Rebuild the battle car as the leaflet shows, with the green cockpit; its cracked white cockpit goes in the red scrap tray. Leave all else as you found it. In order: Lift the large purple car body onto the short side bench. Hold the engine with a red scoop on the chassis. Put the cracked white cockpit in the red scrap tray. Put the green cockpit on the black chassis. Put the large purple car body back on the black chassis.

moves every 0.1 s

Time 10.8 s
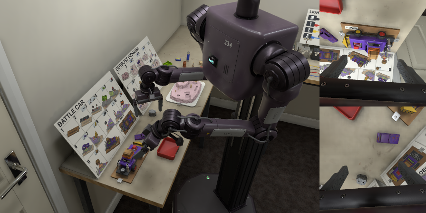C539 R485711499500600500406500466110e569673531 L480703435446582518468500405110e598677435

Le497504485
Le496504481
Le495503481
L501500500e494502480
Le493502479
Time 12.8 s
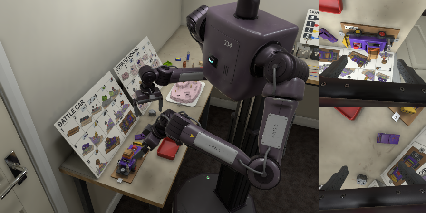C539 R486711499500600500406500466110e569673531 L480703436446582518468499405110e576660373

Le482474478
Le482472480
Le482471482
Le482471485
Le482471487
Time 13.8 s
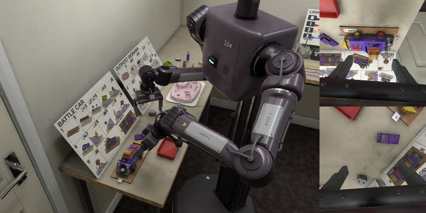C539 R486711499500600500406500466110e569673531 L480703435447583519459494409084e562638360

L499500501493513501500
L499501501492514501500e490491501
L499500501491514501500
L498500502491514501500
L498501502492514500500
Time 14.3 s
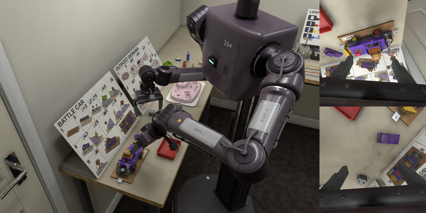C539 R486711499500600500406500466110e569673531 L479704436451585519437480425084e557634360

L498501501492514500500
L498501501492513501500
L498502502491513501500
L497502503491514501500
L496501502492514501500
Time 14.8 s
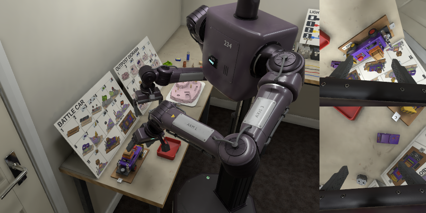C539 R486711499500600500406500466110e569673531 L477705437455587518420469449084e551631363

L496501502492514501500
L497502502491514501500
L497502503491514501500e487491507
L497502503492514499500
L496502503493513497500
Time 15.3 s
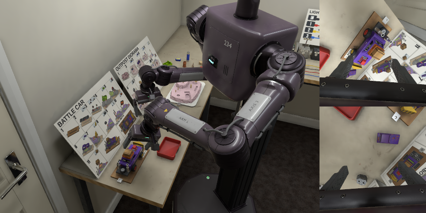C539 R486711499500600500406500466110e569673531 L474706438460590515410463477084e545627366

L497503503493513496500
L497502503493513494500
L497502504494512492500
L496503504494512491500
L496503504493512491500
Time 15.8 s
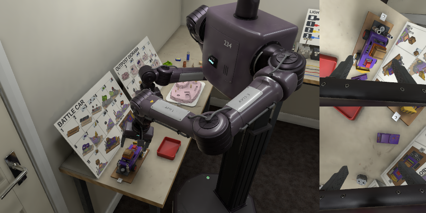C539 R486711499500600500406500466110e569673531 L471708440476596512403475504084e535623375

L496503505493512492500
L496503505494512492500
L495503505494512491500
L494503505494512492500
L495503504495511493500
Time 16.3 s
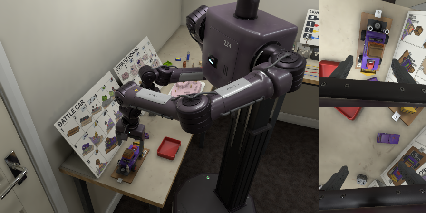C539 R486711499500600500406500466110e569673531 L468711443493600504404493528084e525620391

L496502503495509494500
L497500502496506496500
L499500501498504498500
hold
hold
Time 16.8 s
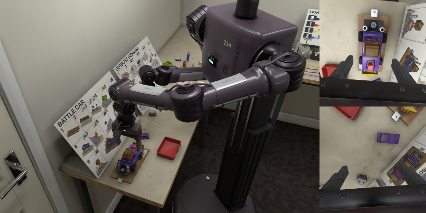C539 R486711500500600500406500466110e569673531 L466711444499600500407499537084e522618401

hold
hold
L502503500500500500490
L503508500
L503513499
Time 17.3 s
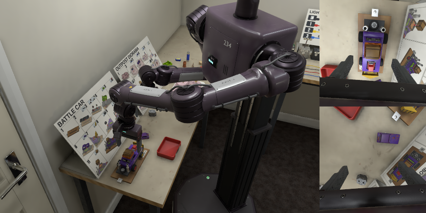C539 R486711500500600500406500466110e569673531 L467714444499600500407499537084e522619401

L503517498500500499500
L502520498
L502522499
L502521499
L502518500
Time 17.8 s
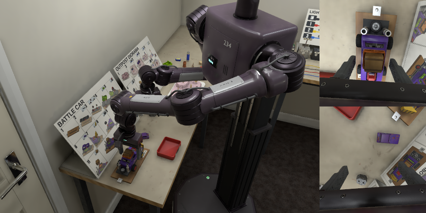C539 R486711499500600500406500466110e569673531 L467725443501600500407501537074e523625405

L502514500
L502509499
L502504499
hold
L501499500
hold
L501499500500500501486
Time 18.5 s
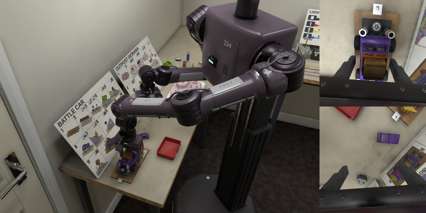C539 R486711499500600500406500466110e569673531 L467729443500600500407500537074e523628407

hold
L501499499500499500500
L500498499
hold
hold
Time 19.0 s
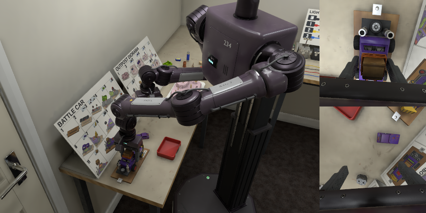C539 R486711499500600500406500466110e569673531 L467729443500600500407500536060e523628407

hold
L502499500500500500460
L502499500500500500460
L501499500500500500460
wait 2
L501500499500500501490
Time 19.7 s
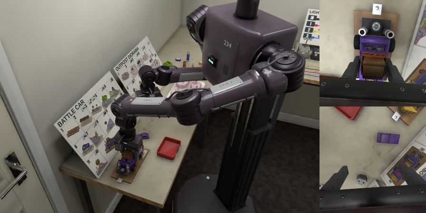C539 R486711499500600500406500466110e569673531 L467729443500600500407500536053e523628407

L501499499500500500490
L501500499500500500490
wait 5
L501498500
hold
L501497499
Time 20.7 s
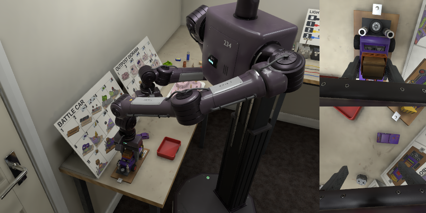C539 R486711499500600500406500466110e569673531 L467729443501600500407501536053e523628407

L501496499
L501495499
L501495500
L501495499
L501495499
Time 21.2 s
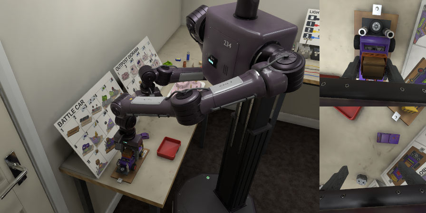C539 R486711499500600500406500466110e569673531 L467727443500600500407500536053e523627406

L502496499
L503497500
hold
hold
hold
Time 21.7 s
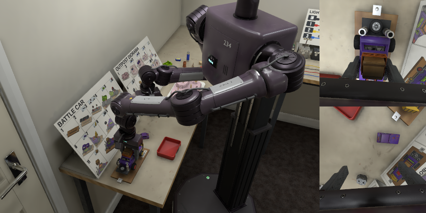C539 R486711499500600500406500466110e569673531 L467727443500600500407500536053e523627406

L501500499
L501501500
L502502500
L502501500
L502501500
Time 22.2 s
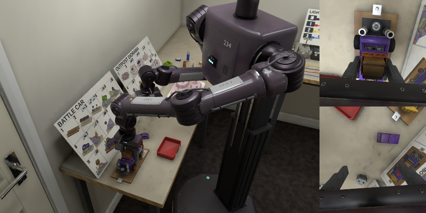C539 R486711500500600500406500466110e569673531 L467728443500600500407500536053e523627407

L501501500
L501501500
L501501500
hold
hold
L501501499
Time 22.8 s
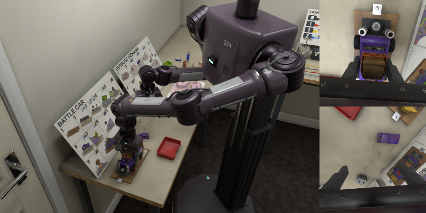C539 R486711499500600500406500466110e569673531 L467729443500600500407501536053e523628407

hold
L501503499
L501504499
L501505499
hold
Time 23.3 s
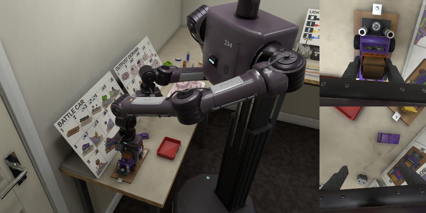C539 R486711499500600500406500466110e569673531 L467729443500600500407500536053e523628408

L501506498
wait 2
L501504499
L501503499
L501501499
L501500499
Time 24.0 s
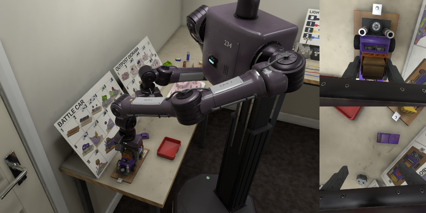C539 R486711499500600500406500466110e569673531 L467729443500600500407501536053e523628408

L501499499
L501497499
hold
hold
hold
R501499497499502501460 L501496499
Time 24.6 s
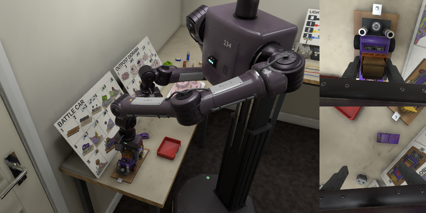C539 R486711500500600500406500466110e569673531 L467729443501600500407501536053e523628407

R501500495498505502460 L501494499
R501500493497507503460 L501493499
R501500491497510503500 L501493499
R501500489496512504460 L502494500
R500500488495513505460 L502494500
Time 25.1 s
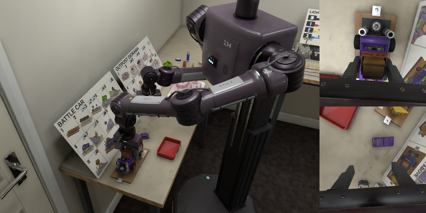C539 R485711496495600496402494479082e571672532 L467726443500600500407500536053e523626406

R500500488494514506460 L502494500
R500500488494514506460 L502493500
R500499488494514505460 L502493500
R501499488495514505460 L502494500
R500500488495514505460 L502496500
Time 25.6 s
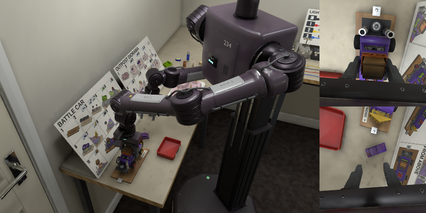C539 R485711489482598488402483509039e575670536 L467723443500600500407500536053e523625405

R500500488494514505461 Le499496501
R500500487494514506500
R500499487495514506500
R501499487495514505500
R501500487494514505500
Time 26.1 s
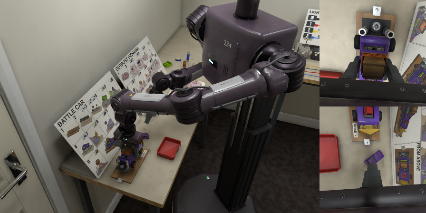C539 R484712482469594484410476537000e569668549 L467723443500600500407500536053e522624405

R500500487494514506500
R500500487493513506500
R500500487491511506500e493499505
R501499485489509506500e517501490
R502499485489508507500e532501482
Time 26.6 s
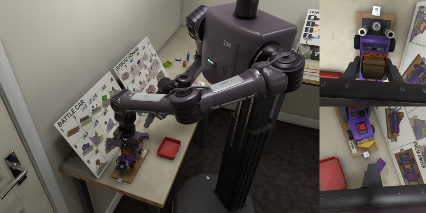C539 R483712475455587479424475560000e561667556 L467723443500600500407500536053e522624405

R502499487489509507500
R501500487489509507500
R499501486488509507500
R499501486488509507500
R500501487489508507500
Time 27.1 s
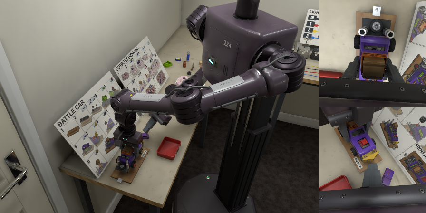C539 R483713468440574470439481577000e573665550 L467723443500600500407500536053e522624405

R501500487489508507500
R501500487488509507500e515498486
R501500487488509507500e520497480
R501500487489508507500
R501500488490508506500e514498480
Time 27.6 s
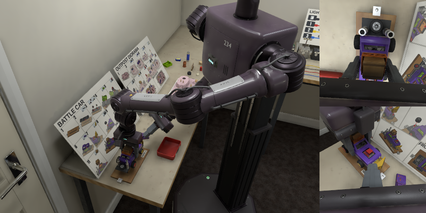C539 R483713461426559467454492588000e581664543 L467723443500600500407500536053e522624405

R500500490491507505500e516497477
R500500493493505504500e513497480
R501500496496503503500
R501500498498502502500e504499492
R501499499 L501498500
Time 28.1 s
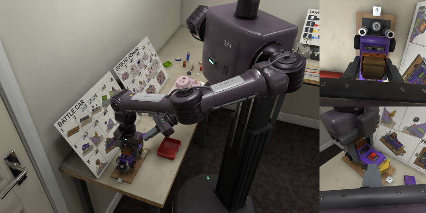C539 R482714457420551467462499592000e588662535 L467723443500600500407500536053e522624405

hold
hold
L501500500
L501502499
L502502499
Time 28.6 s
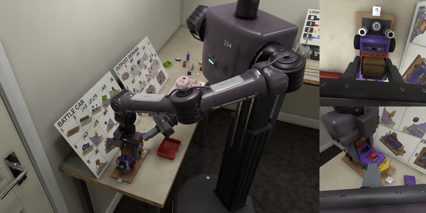C539 R482714457420550468463500593000e588662534 L467724443500600500407500536053e522624405

L501502500
L501502500
L501502500
L501502499
L502502500
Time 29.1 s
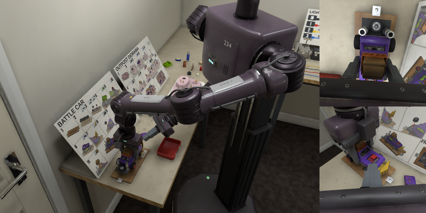C539 R482714457420550468462500593000e588662534 L467726443500600500407500536053e522626406

L502502501
L501502500
L501503500
L501503500
L501502500
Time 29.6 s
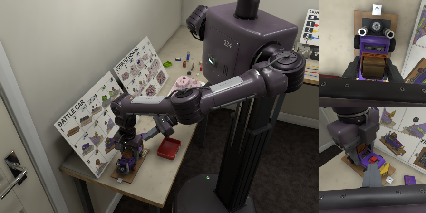C539 R482713457420550468462500593000e588662534 L467728443500600499407501536053e523627407

L501503500
L501503500
hold
hold
L501501500
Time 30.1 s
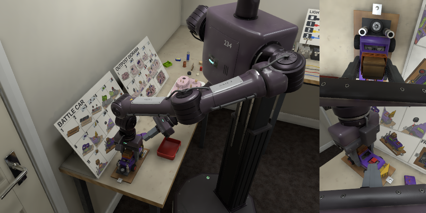C539 R482713457420550468462500593000e588662534 L467729443500600500407500536053e523627408

L501502500
L501504500
L501506500
L501507500
L501508500
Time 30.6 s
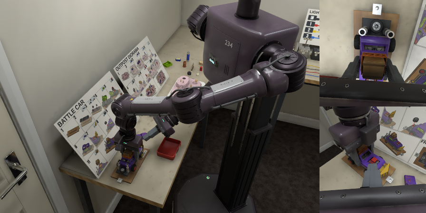C539 R483713457420550468462500593000e588662534 L467729443500600500407500536053e523627409

hold
hold
L501506500
L501504500
L501502500
L500500500
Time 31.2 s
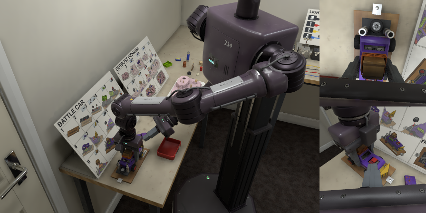C539 R482714457420550468462500593000e588663534 L467729443500600500407501536053e523627408

L500498500
L500497500
L500496500
hold
hold
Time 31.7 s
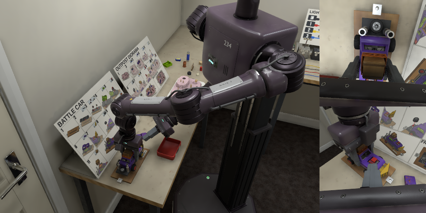C539 R482713457420550468462500593000e588662534 L467728443501600500407501536053e523627408

hold
L500498500
R498500499 L500499500
R495500498 L501500500
R491501497
R488503496e495506488
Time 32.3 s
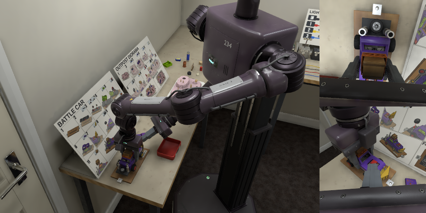C539 R480714457420550468462500593000e586664533 L467729443500600500407501536053e523627408

R486504495
R485505495
R486506495
R489506495
R493505496
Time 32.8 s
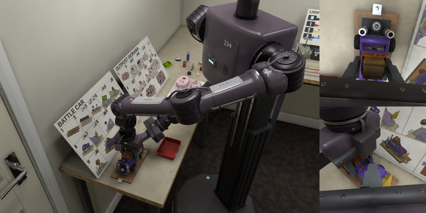C539 R471717453420550468463500593000e582668527 L467729443500600500407501536053e523627408

R496504497
hold
R501500500
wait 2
R501501500
R500502500
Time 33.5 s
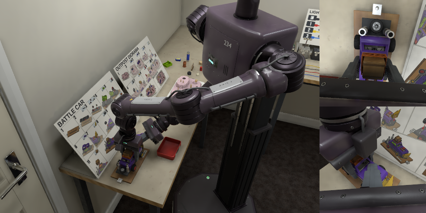C539 R470719453420550468462500593000e581668526 L467729443500600500407500536053e523627408

R500502500
R501502500
R502503500
R501504500
R501505501
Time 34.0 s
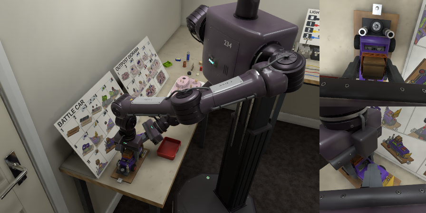C539 R470719453419549467462500593000e580669526 L467729443500600500407500536053e523627408

R501506502
R502506502
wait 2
R502507502
R502508502
R503510502
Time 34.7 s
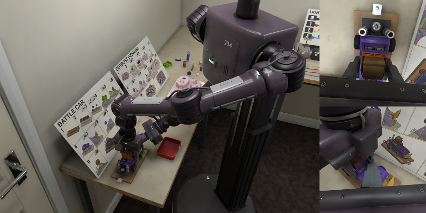C539 R470719453419548467462500593000e580669526 L467729443500600499407500536053e523627408

R503511502
R503512502
R503513502
L500498500
L500497500
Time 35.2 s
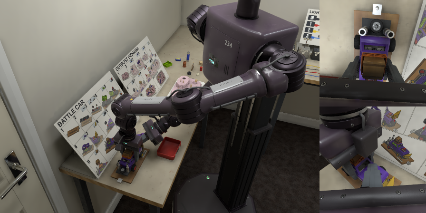C539 R470719453418547467462500593000e580669526 L467729443500600499407500536053e523627408

L500496500
L500495500
L501497500
L500497499
hold
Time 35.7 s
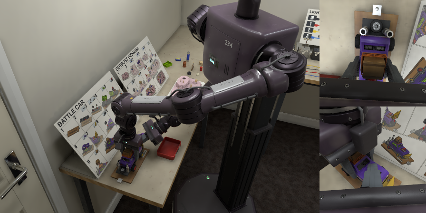C539 R470719453418547467463500593000e580669526 L467727443500600500407500536053e523627407

L500498500
hold
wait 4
L499499500
hold
hold
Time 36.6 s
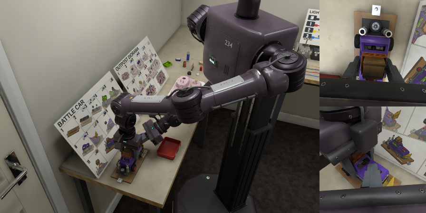C539 R470719453418547467463500593000e580669526 L467727443500600500407500536053e522626408

hold
R503511502
R503509503
R503506502
R502502502
R502499502
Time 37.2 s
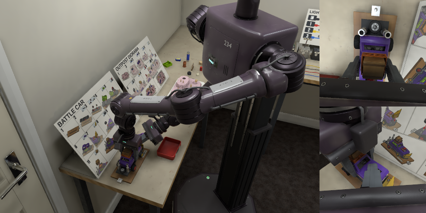C539 R470719453419549467462500593000e580669526 L466727443500600500407500536053e522626407

R502496502
R505493502
R508493502 L502499500
R513494504
R517494505
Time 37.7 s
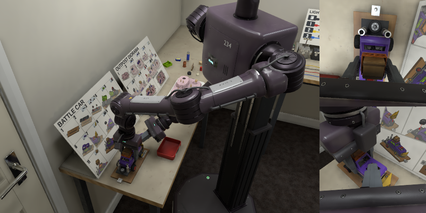C539 R474716454420550468463500593000e583667527 L466727443500600500407500536053e522626407

R519493506e510492511
R519493507 L502498500
R516493507 L501496500
R513495506 L501495500
R510497504 L501495499
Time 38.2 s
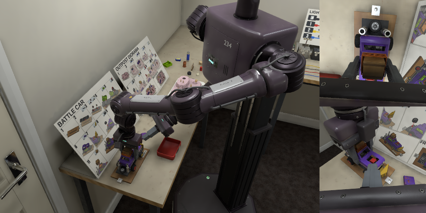C539 R482713458420550468462500593000e589661533 L467726443500600500407500536053e522626407

R507497502 L501494499
R504498501 L501494500
R502499500 L501494500
L502495500
L502495500
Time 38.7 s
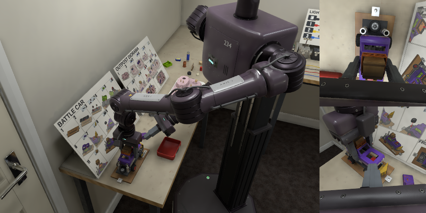C539 R483712458420550468462500593000e590660534 L467723443500600500407500536053e522624405

hold
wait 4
L502499500
hold
hold
L502493499
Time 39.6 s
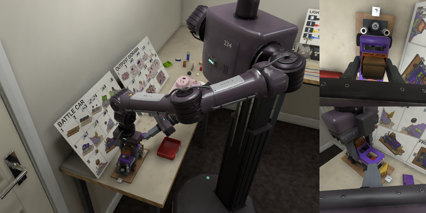C539 R483712458420550468462500593000e590660534 L467723443500600500407500536053e522624405

L503487499
L503481499
L502478498
L503481489
L505486480
